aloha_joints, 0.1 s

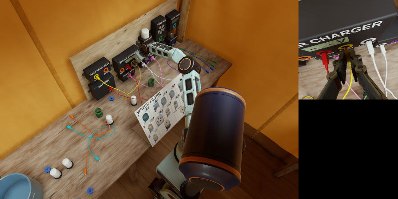R joints 50 71 52 59 -49 42 -7, 741 -308 171, 48 -1 -88, 0 -100 1, 11. Torso joints 421. Base. Camera -60 385 1229, 39 -41 -82, -72 -70 1
[0.878, 1.244, 0.910, 1.021, -0.863, 0.735, -0.121, 0.08, 0.421, 0.000, 0.000, 0.000]

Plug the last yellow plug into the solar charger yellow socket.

[0.853, 1.266, 0.912, 0.971, -0.859, 0.746, -0.136, 0.00, 0.421, 0.000, 0.000, 0.000]
